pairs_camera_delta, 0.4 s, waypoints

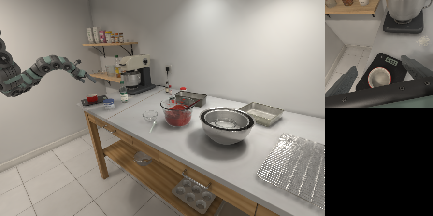R -618 -225 1394, 27 35 90, 94 8 -32, 110. Base. Camera 1391, -5 -92 -40

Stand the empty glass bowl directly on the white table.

position x=+8 y=-42 z=-18 rotation rx=-0.2 ry=+0.0 rz=+0.1 | base forward=+0 left=+0 turn_left=+0.0
